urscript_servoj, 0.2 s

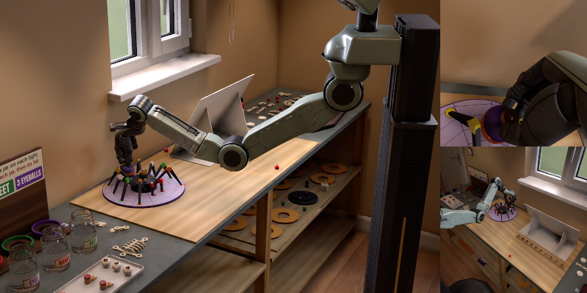R joints 6 49 71 -28 -94 43, 805 -162 95, 0 1 -100, 54 -84 -1, 18, tips 19 37 148, 31 75 150, 8 74 149, -13 52 67. Torso joints 479. Base. Camera 281 1857 979, 9 -92 -37, -100 -10 1
servoj([0.1097, 0.8478, 1.2309, -0.4808, -1.6324, 0.7563])
rq_move(216)
set_thumb([0.019, 0.037, 0.148])
set_index([0.031, 0.075, 0.150])
set_middle([0.008, 0.074, 0.149])
set_ring([-0.013, 0.052, 0.067])
set_torso([0.479])
set_base([0.000, 0.000, 0.0000])

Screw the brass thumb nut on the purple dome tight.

servoj([0.0703, 0.9354, 1.0490, -0.6125, -1.7173, 1.0626])
rq_move(249)
set_thumb([0.020, 0.048, 0.145])
set_index([0.030, 0.068, 0.148])
set_middle([0.008, 0.068, 0.147])
set_base([0.000, 0.000, 0.0003])
